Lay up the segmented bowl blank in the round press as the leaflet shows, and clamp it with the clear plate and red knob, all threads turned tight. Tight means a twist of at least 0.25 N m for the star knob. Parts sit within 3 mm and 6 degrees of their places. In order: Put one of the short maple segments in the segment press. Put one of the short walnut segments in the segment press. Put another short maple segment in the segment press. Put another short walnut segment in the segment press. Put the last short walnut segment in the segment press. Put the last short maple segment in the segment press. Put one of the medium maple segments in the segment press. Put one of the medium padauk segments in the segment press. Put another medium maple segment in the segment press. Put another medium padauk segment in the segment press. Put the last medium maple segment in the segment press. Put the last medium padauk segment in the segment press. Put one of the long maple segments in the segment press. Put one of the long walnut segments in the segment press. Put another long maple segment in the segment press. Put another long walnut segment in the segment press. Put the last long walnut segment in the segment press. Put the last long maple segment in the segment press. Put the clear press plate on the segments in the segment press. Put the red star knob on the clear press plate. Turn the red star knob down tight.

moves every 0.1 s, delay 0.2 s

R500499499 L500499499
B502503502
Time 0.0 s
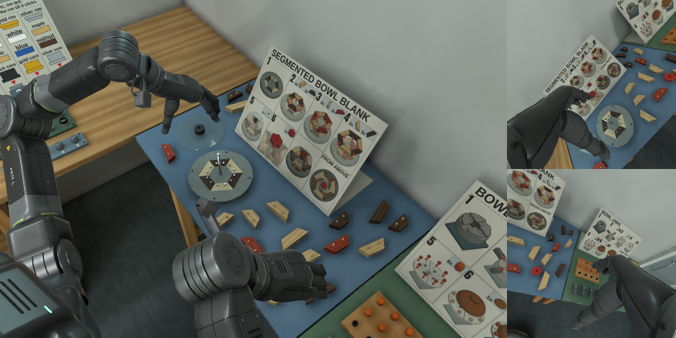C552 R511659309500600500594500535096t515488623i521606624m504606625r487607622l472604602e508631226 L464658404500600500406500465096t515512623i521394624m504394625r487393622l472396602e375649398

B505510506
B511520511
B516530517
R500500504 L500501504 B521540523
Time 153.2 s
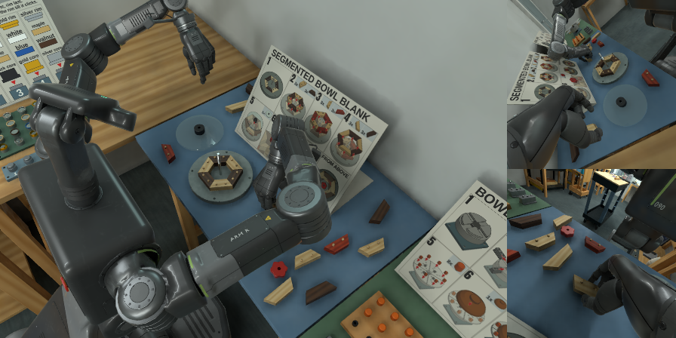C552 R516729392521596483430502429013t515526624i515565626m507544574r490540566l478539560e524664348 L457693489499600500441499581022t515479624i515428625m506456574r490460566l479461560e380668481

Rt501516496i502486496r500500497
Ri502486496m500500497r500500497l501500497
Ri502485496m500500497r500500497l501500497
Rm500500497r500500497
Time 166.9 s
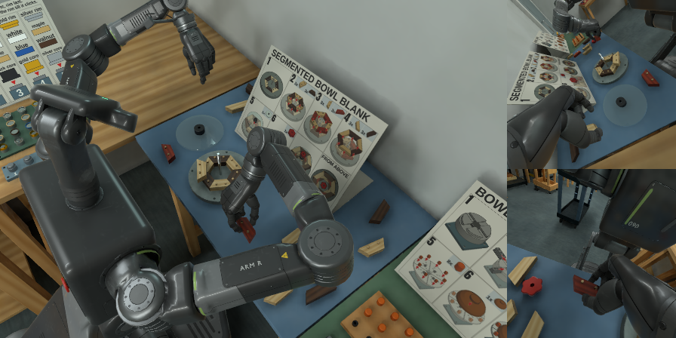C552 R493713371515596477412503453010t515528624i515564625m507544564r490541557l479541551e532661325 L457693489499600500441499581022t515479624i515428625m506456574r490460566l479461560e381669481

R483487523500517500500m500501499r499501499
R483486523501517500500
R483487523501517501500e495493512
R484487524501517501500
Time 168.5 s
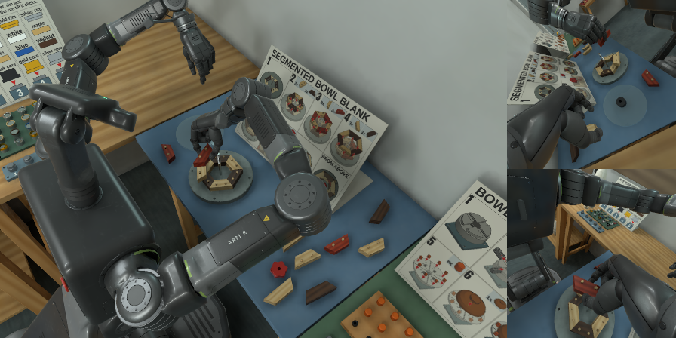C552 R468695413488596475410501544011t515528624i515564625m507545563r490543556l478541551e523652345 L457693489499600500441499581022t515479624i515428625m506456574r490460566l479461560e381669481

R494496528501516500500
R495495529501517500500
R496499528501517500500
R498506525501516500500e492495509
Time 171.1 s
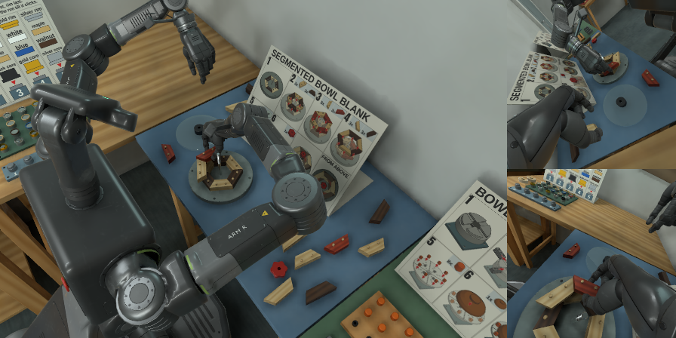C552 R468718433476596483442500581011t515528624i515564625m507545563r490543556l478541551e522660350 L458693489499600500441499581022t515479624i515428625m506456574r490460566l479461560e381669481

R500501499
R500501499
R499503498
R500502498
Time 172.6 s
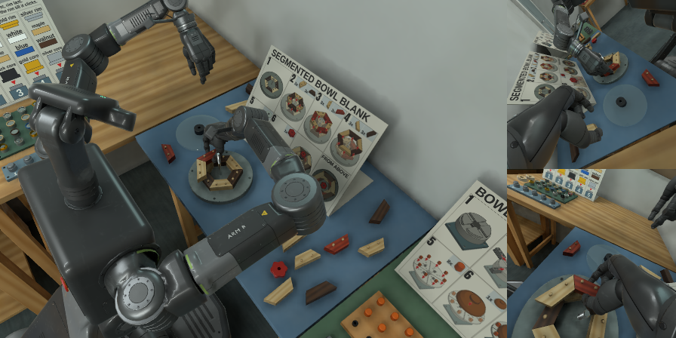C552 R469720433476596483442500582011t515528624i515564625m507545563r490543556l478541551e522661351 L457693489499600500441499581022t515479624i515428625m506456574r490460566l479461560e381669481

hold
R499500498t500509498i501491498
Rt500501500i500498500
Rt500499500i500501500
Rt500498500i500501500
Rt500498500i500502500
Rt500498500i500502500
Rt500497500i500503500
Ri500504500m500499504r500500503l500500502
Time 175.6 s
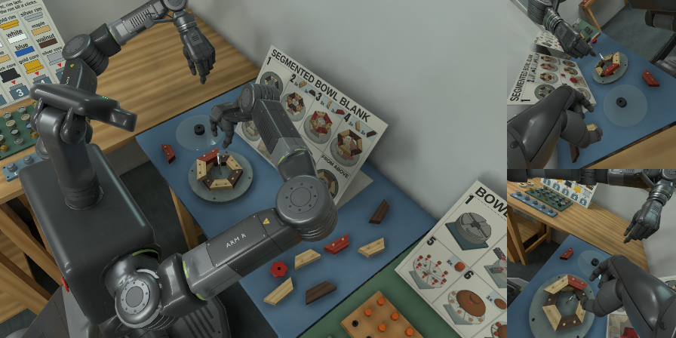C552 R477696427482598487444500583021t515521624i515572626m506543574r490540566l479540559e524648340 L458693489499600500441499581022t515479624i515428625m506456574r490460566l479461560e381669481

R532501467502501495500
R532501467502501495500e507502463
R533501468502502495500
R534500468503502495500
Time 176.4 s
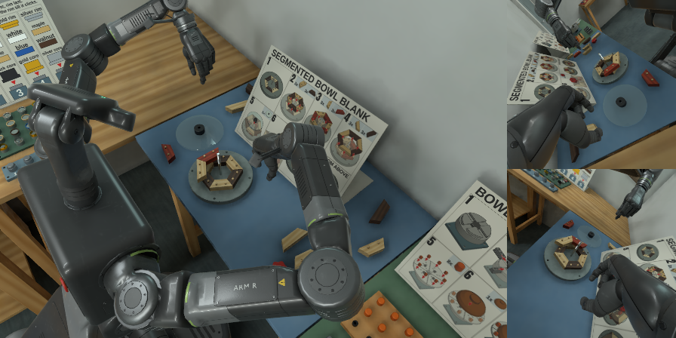C552 R509698400497600497449501586021t515521624i515572626m506543574r490540566l479540559e531650306 L457693489499600500441499581022t515479624i515428625m506456574r490460566l479461560e380669481

R534502467503502495500e496510467
R534503468502502495500
R534502470502502495500
R535503472502502495500e494508476
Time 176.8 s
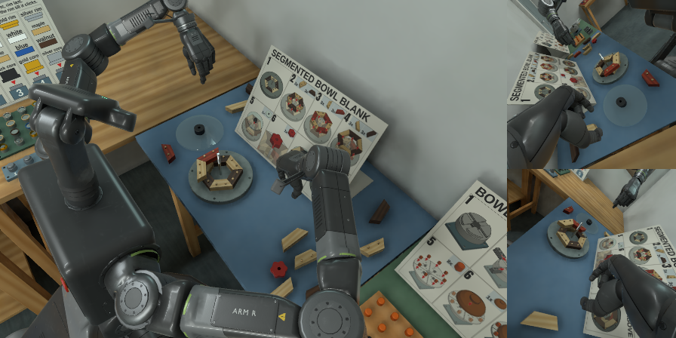C552 R524699387504600501452501588021t515521624i515572626m506543574r490540566l479540559e530654291 L457693489499600500441499581022t515479624i515428625m506456574r490460566l479461560e381669481

R536504475502502495500
R538506478502502494500
R539509480502502495500
R540510481502501495500
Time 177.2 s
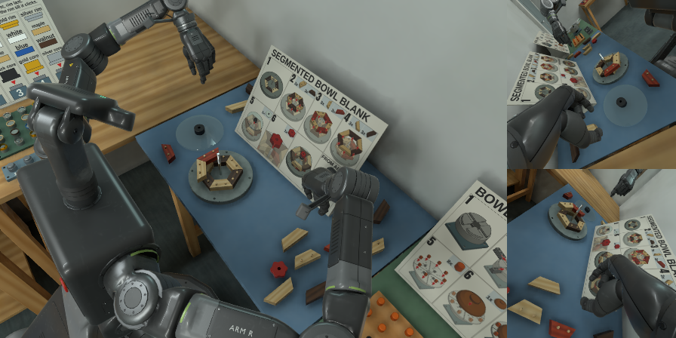C552 R539701376511599504455501589021t515521624i515572626m506543574r490540566l479540559e528658280 L458692489499600500441499581022t515479624i515428625m506456574r490460566l479461560e380668481

R540511482502501495500
R539510482502502495500e500504496
R539509482502502495500
R538510484501502495500
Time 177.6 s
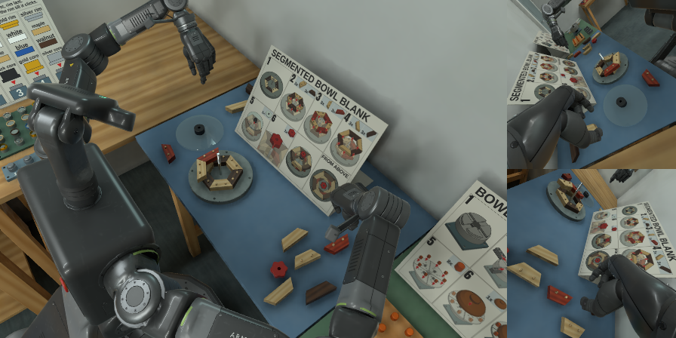C552 R557705369518598507457502590021t515521624i515572626m506543574r490540566l479540559e527663276 L458693489499600500441499581022t515479624i515428625m506456574r490460566l479461560e381668481

R534514486501502496500
R526520489501501497500
R517522492501501497500
R509521496
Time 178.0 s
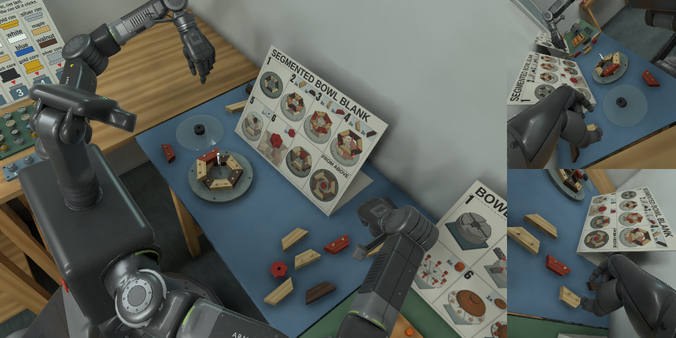C552 R573711363524597508459502591021t515521624i515572626m506543574r490540566l479540559e527665276 L458693488499600500441499581022t515479624i515428625m506456574r490460566l479461560e381669481

R503517499
R500513500
R499508500
R499503499
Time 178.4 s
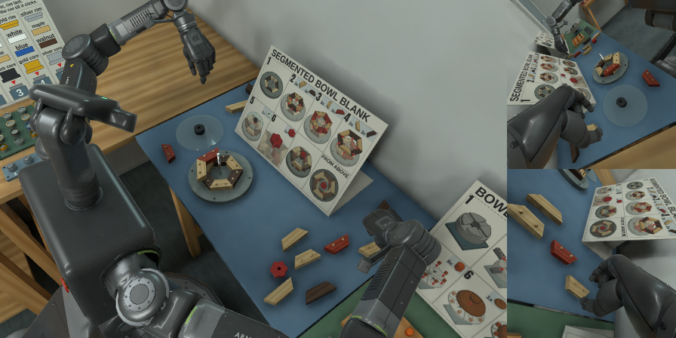C552 R576719361526596509460502592021t515521624i515572626m506543574r490540566l479540559e528669277 L458693488499600500441499581022t515479624i515428625m506456574r490460566l479461560e381669481

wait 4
R499499500
hold
R499499501
hold
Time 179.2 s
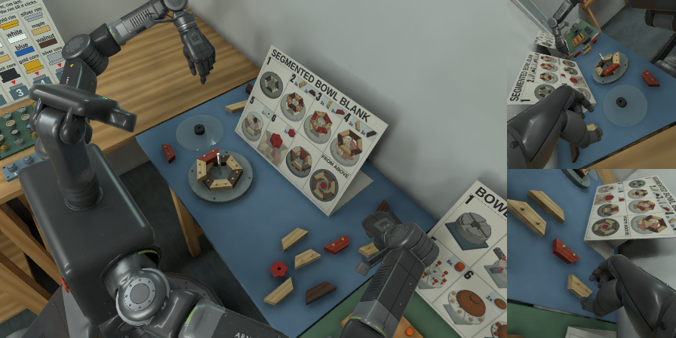C552 R576721361526596509460502592021t515521624i515572626m506543574r490540566l479540559e528670276 L458693488499600500441499581022t515479624i515428625m506456574r490460566l479461560e381669481

hold
hold
R499502499
R498505500e500499501
R499509500
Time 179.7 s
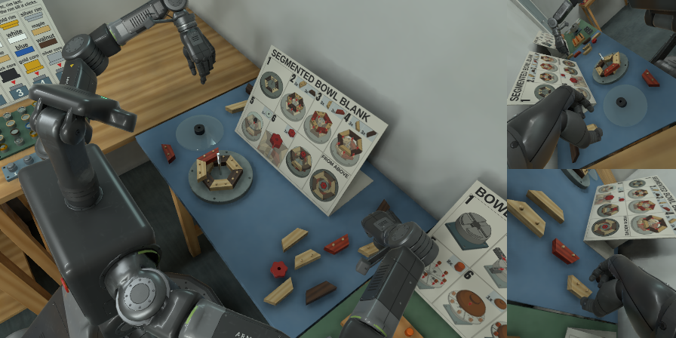C552 R576721362526596509460502592021t515521624i515572626m506543574r490540566l479540559e528670277 L458693488499600500441499581022t515479624i515428625m506456574r490460566l479461560e381669481

R499512500
R499513499
R499509500
R500505499
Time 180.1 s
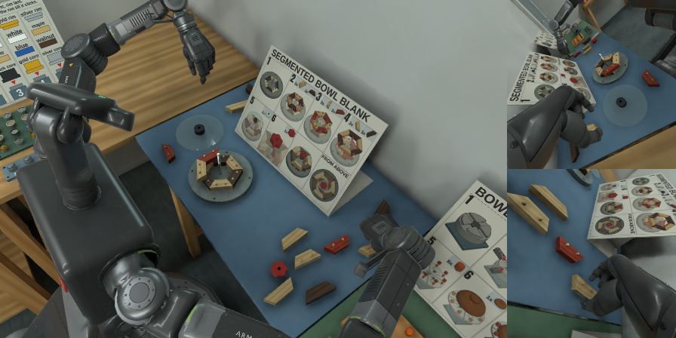C552 R576726362526596509460503592021t515521624i515572626m506543574r490540566l479540559e528671277 L458693488499600500441499581022t515479624i515428625m506456574r490460566l479461560e380668481

R500503499
hold
hold
hold
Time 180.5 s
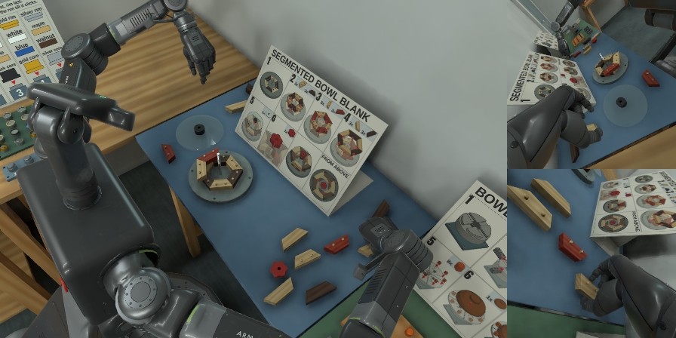C552 R576729362526596509460502592021t515521624i515572626m506543574r490540566l479540559e528672277 L458693488499600500441499581022t515479624i515428625m506456574r490460566l479461560e380668481

Rt500505500i500494500
hold
Ri500494500
Rt500504500i500494500
Ri500494500
Rt500501500i500498499
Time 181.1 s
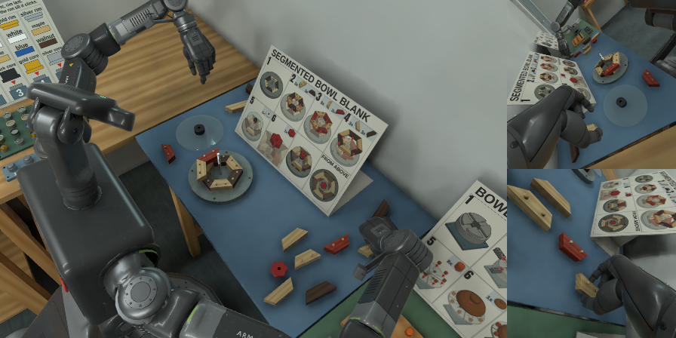C552 R576729362526596509460502592014t515526624i515567626m506543574r490540566l479540559e528672277 L458693488499600500441499581022t515479624i515428625m506456574r490460566l479461560e380668481

Rt500505499i501493498m500500499r500500499
Rt501511497i502488496m500500497r500500497l500500498
Rt501516495i502484495
Rm500500497r500500497l501500497
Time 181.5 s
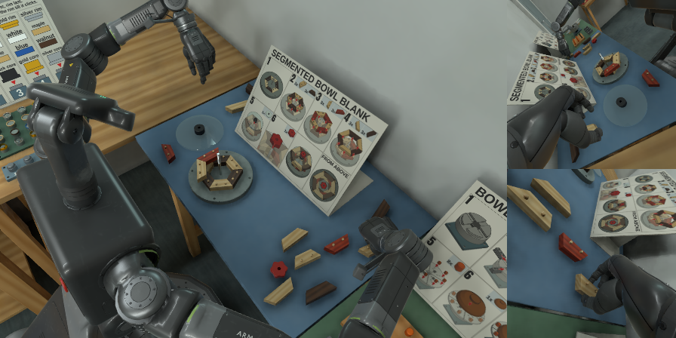C552 R576729362526596509460502592012t515526625i515564626m506543574r490540566l479540559e528672277 L458693488499600500441499581022t515479624i515428625m506456574r490460566l479461560e380668481

Rt501516496i502484495m500500497r500500497
R499495500m500500497r500500497l501501498
R500488500m500500497r500500497l500500498
R499479500
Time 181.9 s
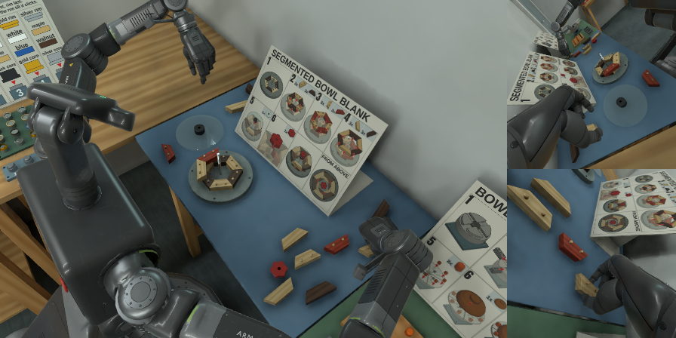C552 R576729362526596509460502592010t515528624i515563625m506543570r490540562l479540556e528672277 L458693488499600500441499581022t515479624i515428625m506456574r490460566l479461560e380668481

R497471501m500500497r500501497l500500498
R488469505500502500500e498487497
R475472510500505500500m500500497l500501498
R464478514500507500500
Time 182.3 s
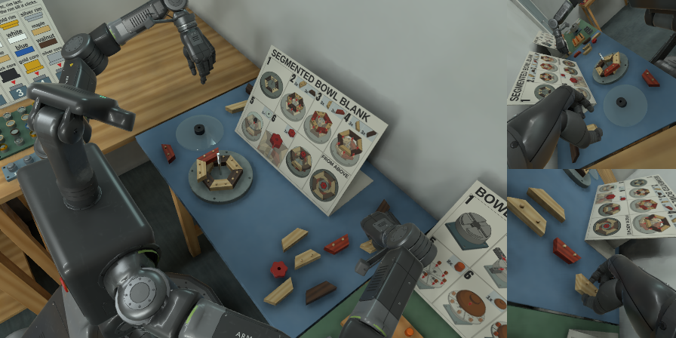C552 R576721362526596509460502592010t515528624i515563625m506543567r490540559l479540554e528670277 L458693488499600500441499581022t515479624i515428625m506456574r490460566l479461560e380668481

R460481516500508500500m500501498r499501499
R458486517500509500500e497488496
R458488518501509500500m500501499r500501499l500501499
R457487518501509500500
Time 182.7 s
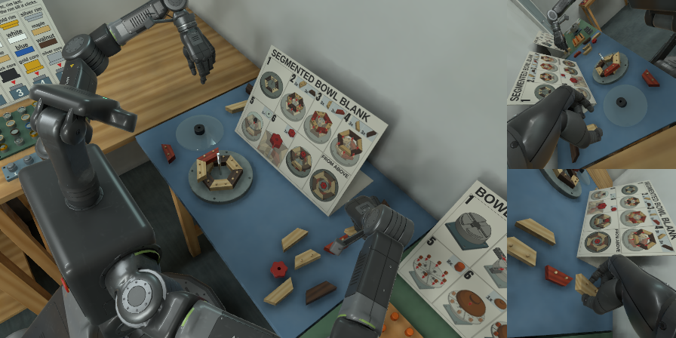C552 R565713367527596507467502594010t515528624i515563625m506544564r490541557l479541552e526665273 L458692489499600500441499581022t515479624i515428625m506456574r490460566l479461560e381669481

R457488517500509500500
R458486518500509500500r500501499
R459487520500509501500e503481516
R461487523501509501500
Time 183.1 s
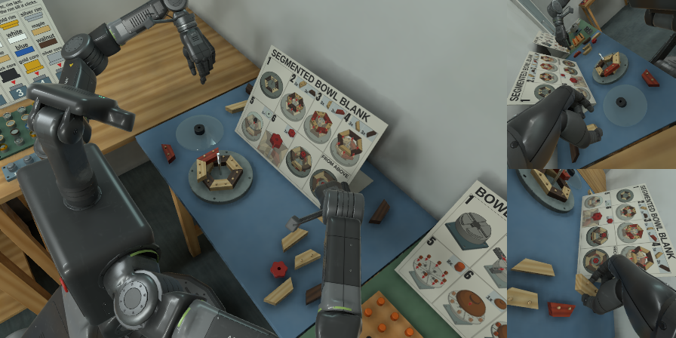C552 R545707375528596503481502598011t515528624i515563625m506545563r490542556l478542551e525660274 L458693489499600500441499581022t515479624i515428625m506456574r490460566l479461560e381668481

R463489527500509500500
R466490530500509500500
R469493532500510500500e504475544
R471493534501510500500
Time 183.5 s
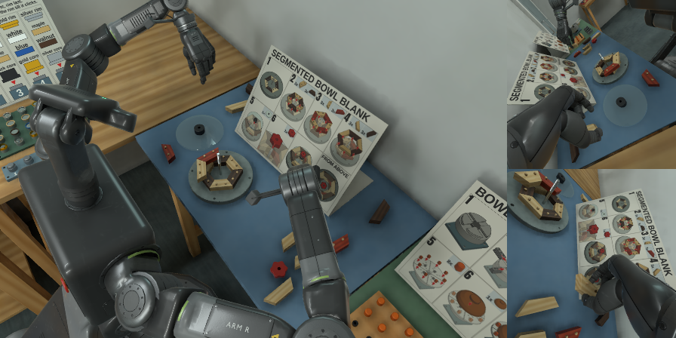C552 R531703383528596500493502600011t515528624i515563625m506545563r490543556l478542551e527652283 L458693489499600500441499581022t515479624i515428625m506456574r490460566l479461560e381669481

R472493536501509500500
R472493536500509500500
R472492536500509500500e490479554
R471492537501509500500
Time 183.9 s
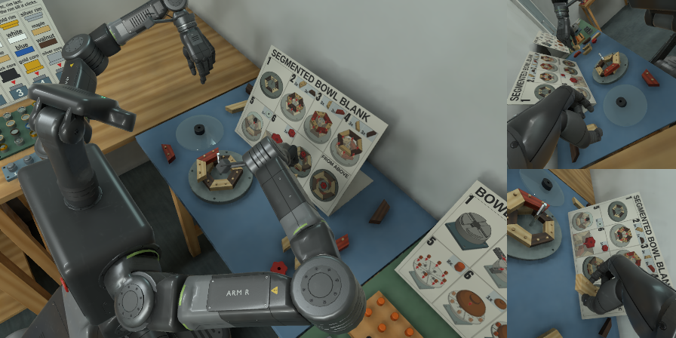C552 R518700397528596496506502600011t515528624i515563625m506545563r490543556l478542551e528643303 L457693489499600500441499581022t515479624i515428625m506456574r490460566l479461560e381669481

R472494537501509500500
R472495537500509500500
R473495536500509500500e476488551
R472494535501509499500
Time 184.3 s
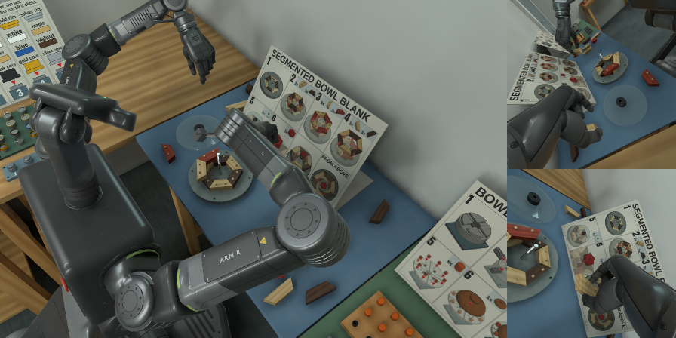C552 R506697413527596492520502598011t515528624i515563625m506545563r490543556l478542551e522635325 L457693489499600500441499581022t515479624i515428625m506456574r490460566l479461560e381669481

R471492535501509499500
R470496534500508500500
R472503532500508500500
R478516522501506500500e484516536
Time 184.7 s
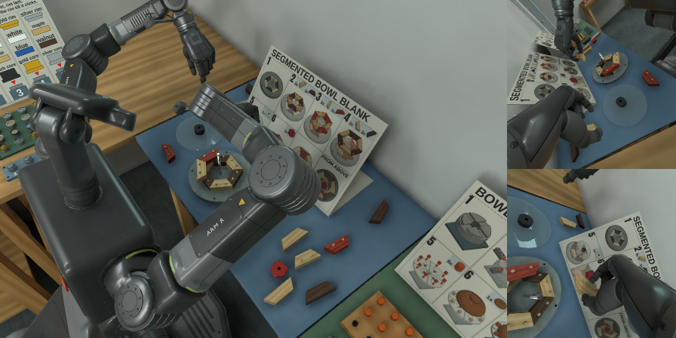C552 R492695430526596488534502594011t515528624i515563625m506545563r490543556l478542551e512631345 L457693489499600500441499581022t515479624i515428625m506456574r490460566l479461560e381669481

R486529506501504500500e502530524
R493536494e513538514
R496534489e515539509
R496527491e513537507 Le500501500
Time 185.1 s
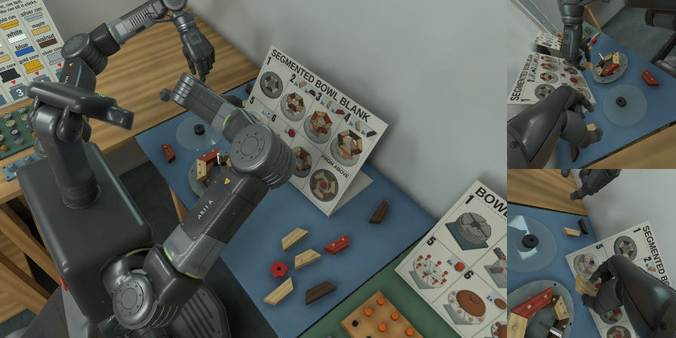C552 R483699440525596486542502591011t515528624i515563625m506545563r490543556l478542551e505637360 L457693489499600500441499581022t515479624i515428625m506456574r490460566l479461560e381668481

R495519493e509530505
R495515494e506526505
R498509495500500499500e504518503
R500505497
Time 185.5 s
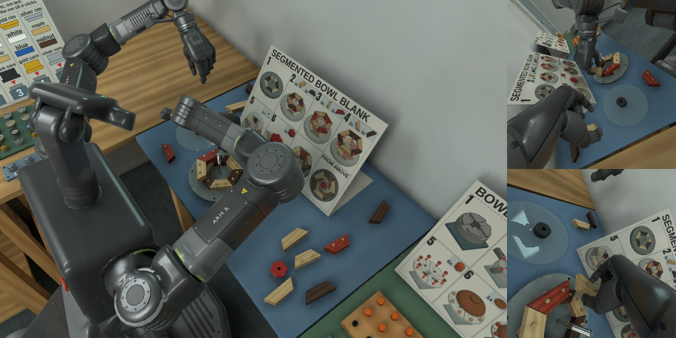C552 R481713437525596486543502590011t515528624i515563625m506545563r490543556l478542551e511652362 L458692489499600500441499581022t515479624i515428625m506456574r490460566l479461560e381669481

hold
hold
R499499498
hold
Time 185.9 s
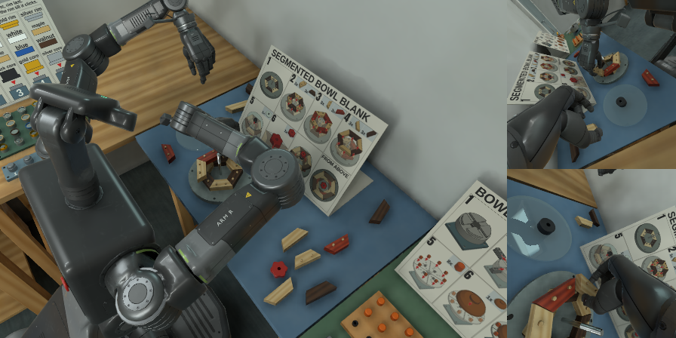C552 R481716435526596486543502590011t515528624i515563625m506545563r490543556l478542551e512657363 L457693489499600500441499581022t515479624i515428625m506456574r490460566l479461560e381669481

hold
R500500497500499501500
R500501496
R500502496500499501500
R500501496
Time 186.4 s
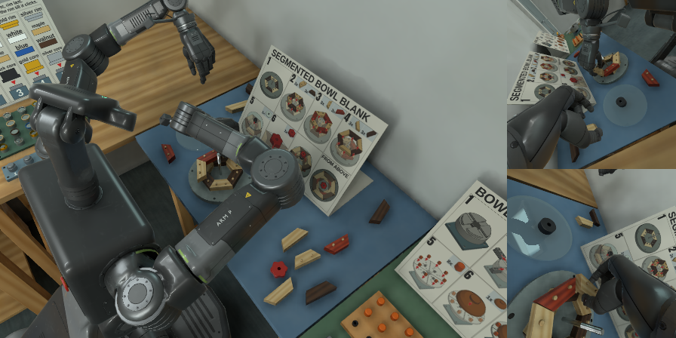C552 R480717435525596486542502591011t515528624i515563625m506545563r490543556l478542551e513657362 L457693489499600500441499581022t515479624i515428625m506456574r490460566l479461560e381669481

R500501496500499501500
R500501497
R499501498
R499501498
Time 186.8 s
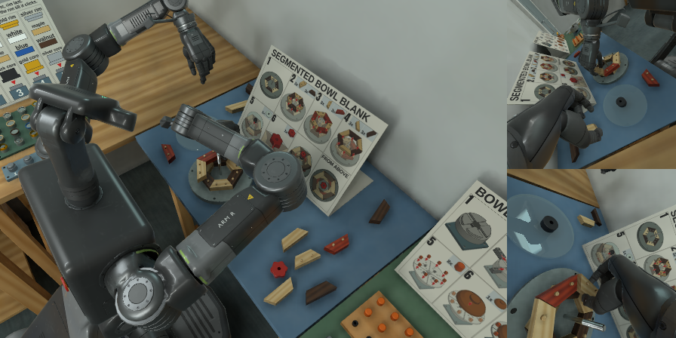C552 R481718434524596486541503591011t515528624i515563625m506545563r490543556l478542551e514658361 L457693489499600500441499581022t515479624i515428625m506456574r490460566l479461560e381669481

R499501498
R500502499
R500502499
R500502498
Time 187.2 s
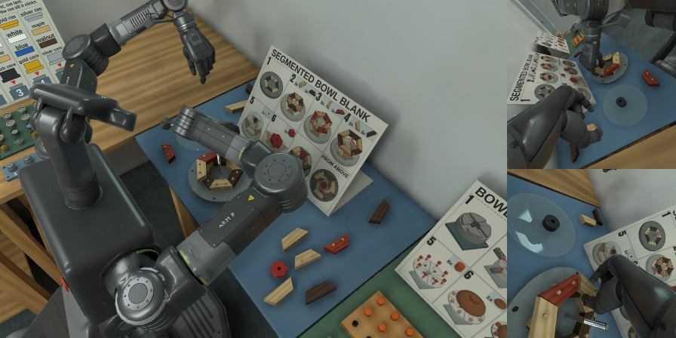C552 R480719434524596486541503591011t515528624i515563625m506545563r490543556l478542551e514659361 L457693489499600500441499581022t515479624i515428625m506456574r490460566l479461560e381669481

R499501498
R500501499
R500501499
R500501499
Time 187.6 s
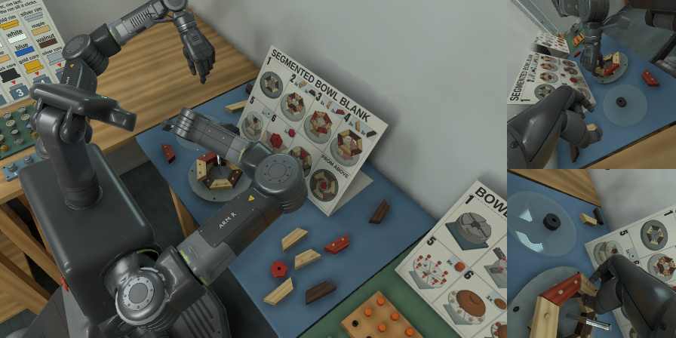C552 R480720434524596486541503591011t515528624i515563625m506545563r490543556l478542551e514659362 L457693489499600500441499581022t515479624i515428625m506456574r490460566l479461560e381669481

hold
hold
R500499499
hold
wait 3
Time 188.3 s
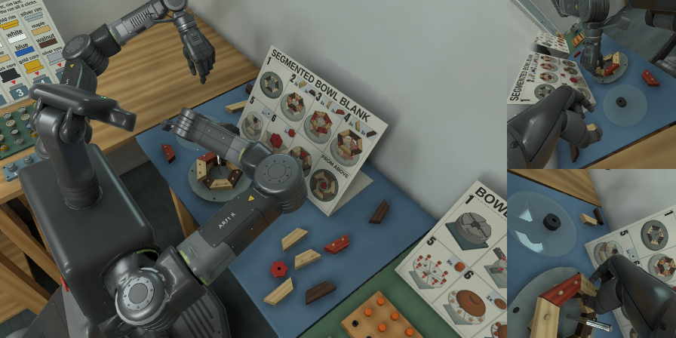C552 R480720434524596486541503591011t515528624i515563625m506545563r490543556l478542551e514659362 L457693489499600500441499581022t515479624i515428625m506456574r490460566l479461560e381669481

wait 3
Rt501512497i502490497
Rt500503499i500497499
Rt500499500i500501500
Rt500499500i500501500
Rt500498500i500502500
Rt500498500i500502500
Rt500495500i500506500m500499502r500499502l500499501
Rt500497500m500499506r500499504l501498503
Rm500498507l501498506
Rm500499507r500499506l501498504
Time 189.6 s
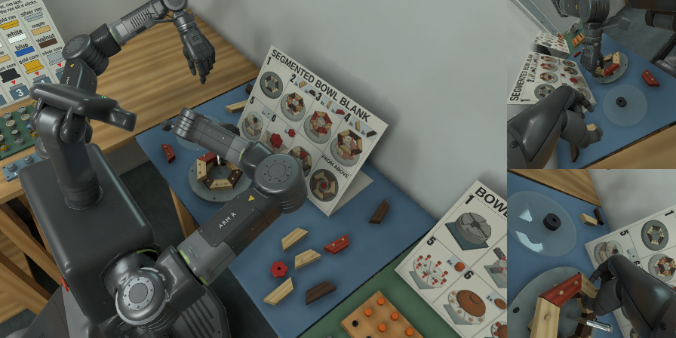C552 R480720434524596486541503591017t515524624i515568625m506544563r490542556l478542551e514659362 L457693489499600500441499581022t515479624i515428625m506456574r490460566l479461560e381669481

Rm500500505l500500502
Rr499500503l500500502
Rr500500502l500500502
Rm500501501r500500502
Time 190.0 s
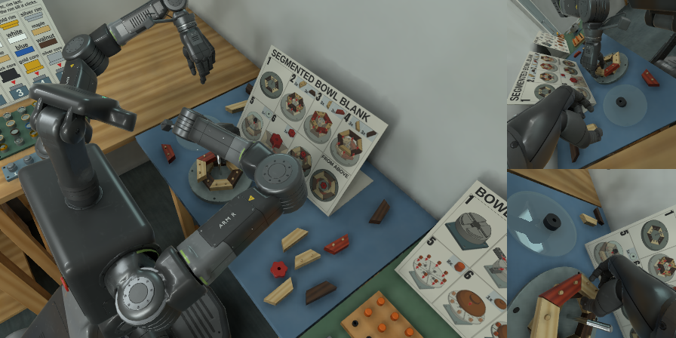C552 R480720434524596486541503591020t515522624i515572626m506543572r490541563l479539556e514659362 L457693489499600500441499581022t515479624i515428625m506456574r490460566l479461560e381669481

Rt500501500l500500502
Rr500499501
Rm500500501
R500498498
hold
R500499498
hold
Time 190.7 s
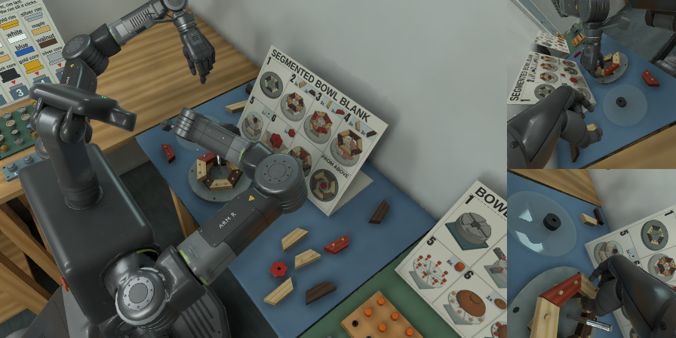C552 R480720434524596486541503591020t515523624i515572626m506543574r490540566l478539560e514659362 L457693489499600500441499581022t515479624i515428625m506456574r490460566l479461560e381669481

hold
R500498499t500499500
R500494498i500501500
R500488498
R500480500
R501473503
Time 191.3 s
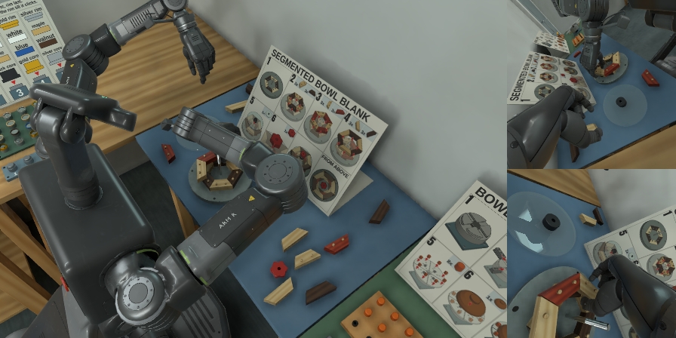C552 R481719434524596486541503591020t515522624i515572626m506543574r490540566l478539560e514659361 L457693489499600500441499581022t515479624i515428625m506456574r490460566l479461560e381669481

R503465506
R506462505500499500500
R513467495501496502500e508486483
R522476482502492505500
